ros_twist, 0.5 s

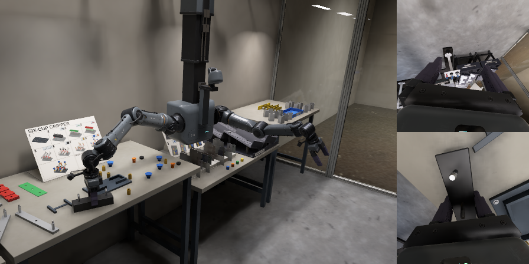R 236 -854 882, 0 0 -100, -97 26 0, 50. L 807 307 978, 43 37 -83, -9 93 36, 94. Base. Camera 1463 -1425 1658, -67 68 -31, 70 71 5

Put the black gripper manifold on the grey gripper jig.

right_twist: {linear: {x: -0.123, y: 0.108, z: 0.077}, angular: {x: 0.00, y: 0.00, z: 0.36}}
right_gripper: {position: 0.040}
left_twist: {linear: {x: 0.000, y: 0.000, z: 0.000}, angular: {x: 0.00, y: 0.00, z: 0.00}}
left_gripper: {position: 0.094}
cmd_vel: {linear: {x: 0.000, y: 0.000}, angular: {z: 0.000}}
